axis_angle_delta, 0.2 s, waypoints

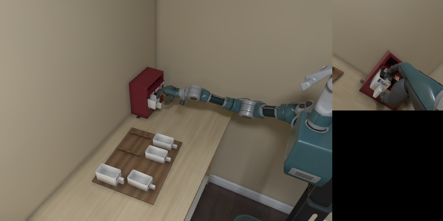R 808 -178 158, 54 1 -84, 84 0 54, 41, tips 15 19 124, 24 75 126, 6 74 125, -10 40 66, -21 39 60. Base. Camera 256 883 1050, 34 -70 -63, -89 -46 2

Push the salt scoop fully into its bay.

position: -2.0 0.0 -0.5; rotation: 0.06 -1.00 0.06 8.1; gripper: 4.1; thumb: 0.0 0.0 0.0; ring: 0.0 0.0 0.0; little: 0.0 0.0 0.0
base: 0.0 0.0 0.0
